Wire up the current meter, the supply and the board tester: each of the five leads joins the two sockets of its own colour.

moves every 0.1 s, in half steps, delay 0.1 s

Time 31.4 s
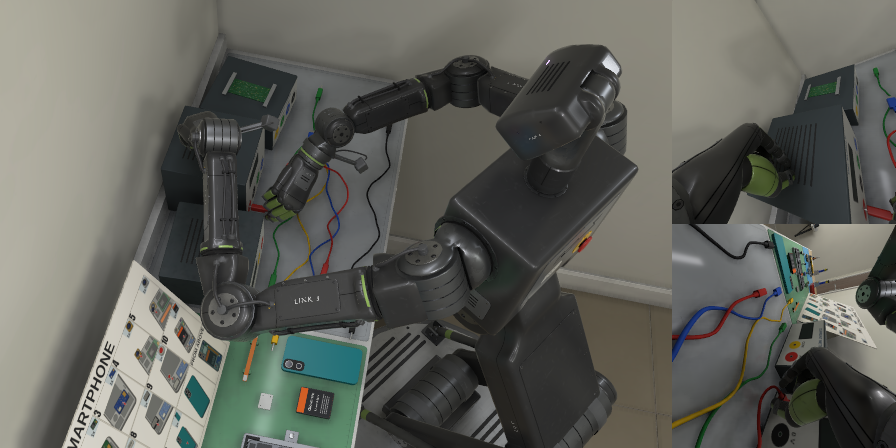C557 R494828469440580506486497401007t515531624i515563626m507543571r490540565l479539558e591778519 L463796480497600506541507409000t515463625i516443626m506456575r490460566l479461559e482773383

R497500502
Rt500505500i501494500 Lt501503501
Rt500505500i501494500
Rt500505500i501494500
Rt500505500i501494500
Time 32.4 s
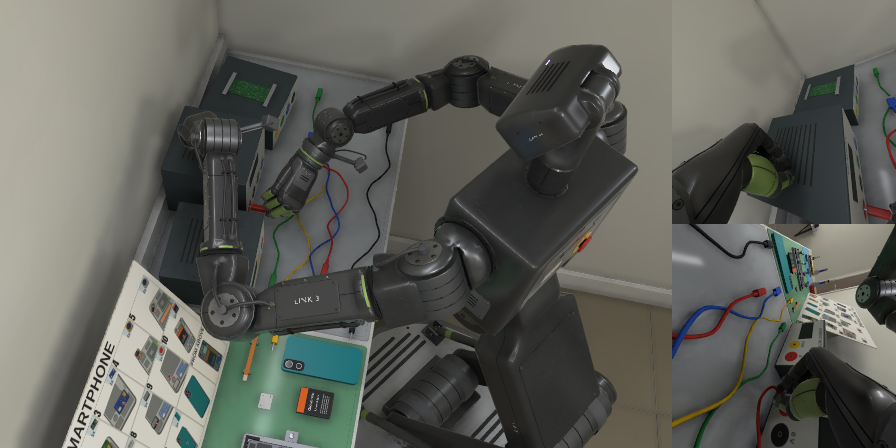C557 R494828469440580506486497401000t515537625i517553626m507544572r490540563l479539557e591778519 L463796480497600506541507409000t515463624i516443626m506456575r490460566l479461559e482773383

Rm500500497l501500498
Rm500500497r500500497l500500498
hold
Rm500500497r500501497l500500498
hold
Rm500500497r500501497l500501498
R496502505
R496504508m500500497r500501498l500501498
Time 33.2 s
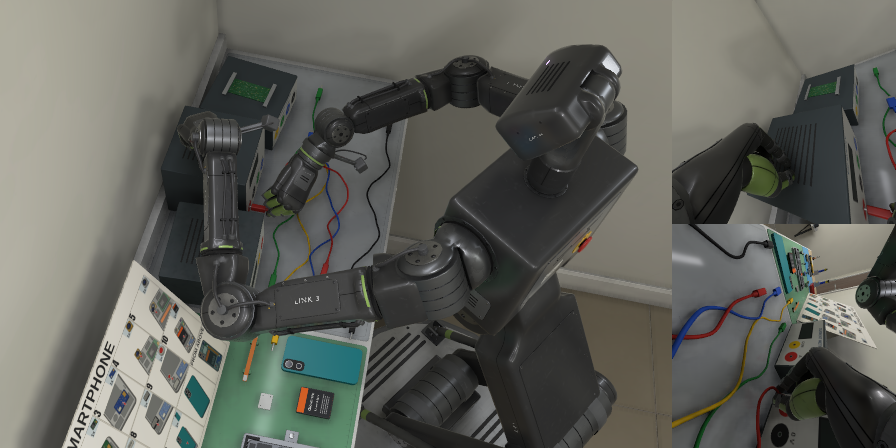C557 R494828469440580506486497401000t515537625i517553626m507544565r490541558l479540553e591778519 L463796480497600506541507409000t515463624i516443626m506456575r490460566l479461559e482773383

R494504509
hold
Rm500501499r499501499l500501500 Lt502503501
hold
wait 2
R490502507 Lt502503501
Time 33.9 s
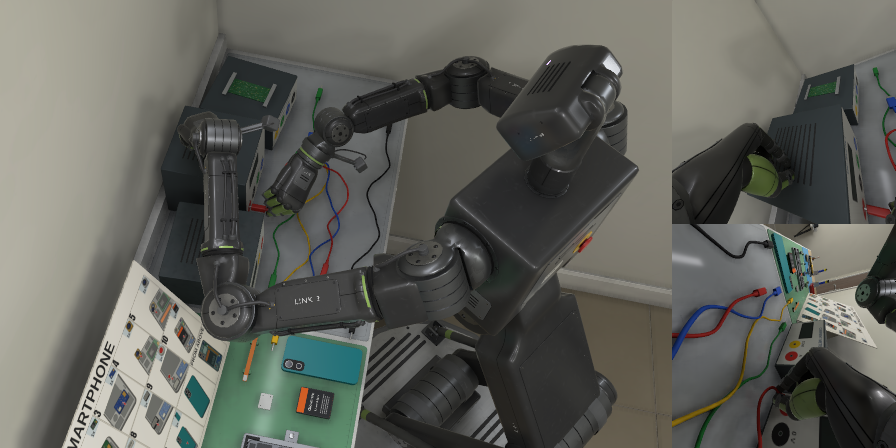C557 R494828469440580506486497401000t515537625i517553626m507545562r489543556l478542551e591778519 L463796479497600506541507409000t515462624i516443626m506456575r490460566l479461559e482773383

R486502507
R478500510500500500500
R472500512
R469498514 Lt503504501
R465496517
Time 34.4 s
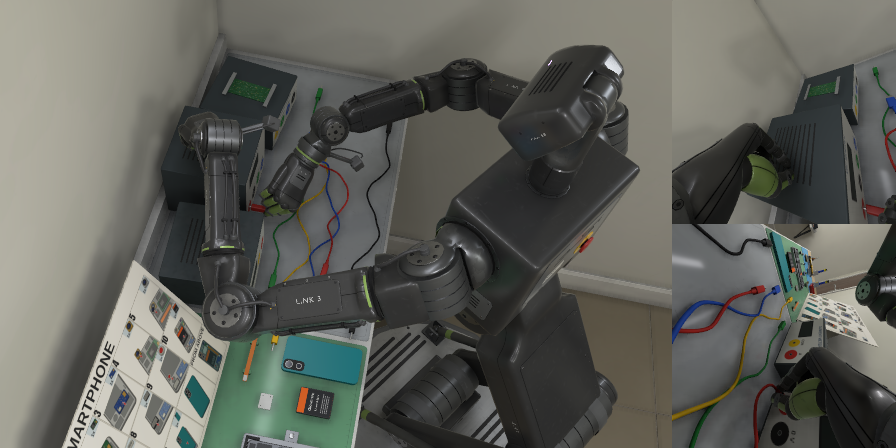C557 R491828469441580505487497401000t518537625i517554626m507545562r489543556l478542551e588778517 L463796479497600506541507409000t514462624i516443626m506456575r490460566l479461559e482773383

R465498517
R465496520 L498540501
hold
L497542502t505505502
hold
hold
